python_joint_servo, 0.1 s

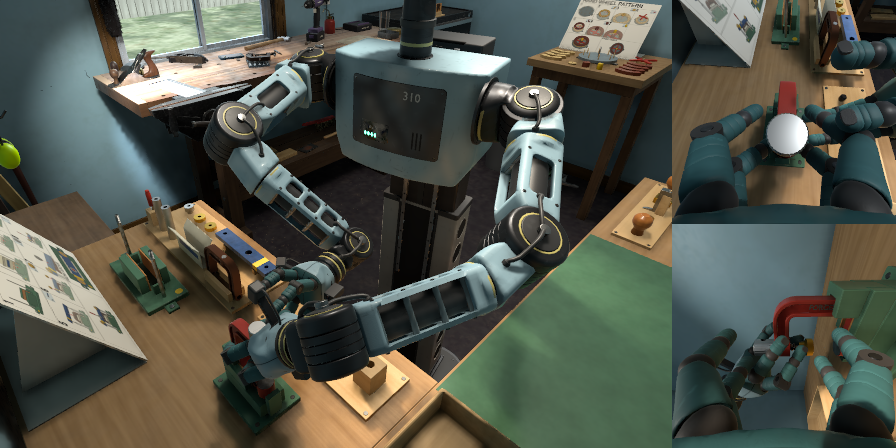R joints 86 0 -128 100 -3 -103 -52, 531 22 145, 100 -1 0, 0 0 -100, 99, tips 19 -58 131, 19 58 131, -19 44 134, -19 -44 134. L joints 69 21 -63 55 -71 78 -164, 577 28 136, -12 -73 -67, -99 15 1, 42, tips 19 29 131, 19 -29 131, -19 -12 128, -19 14 129. Torso joints 740. Base. Camera 858 373 657, -67 -47 -57, -57 82 0
right.servo_j([1.501, 0.004, -2.240, 1.739, -0.058, -1.790, -0.913])
right.gripper.move(0.099)
right.move_thumb(0.019, -0.058, 0.131)
right.move_index(0.019, 0.058, 0.131)
right.move_middle(-0.019, 0.044, 0.134)
right.move_ring(-0.019, -0.044, 0.134)
left.servo_j([1.197, 0.371, -1.107, 0.958, -1.236, 1.359, -2.871])
left.gripper.move(0.042)
left.move_thumb(0.019, 0.029, 0.131)
left.move_index(0.019, -0.029, 0.131)
left.move_middle(-0.019, -0.012, 0.128)
left.move_ring(-0.019, 0.014, 0.129)
torso.move(0.740)
base.move(0.000, 0.000, 0.000)

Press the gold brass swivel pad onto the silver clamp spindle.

right.servo_j([1.499, -0.014, -2.251, 1.780, -0.049, -1.851, -0.903])
right.move_middle(-0.019, 0.056, 0.132)
right.move_ring(-0.019, -0.056, 0.132)
left.servo_j([1.196, 0.373, -1.108, 0.957, -1.237, 1.360, -2.873])
left.move_middle(-0.019, 0.000, 0.122)
left.move_ring(-0.019, 0.000, 0.123)
torso.move(0.741)
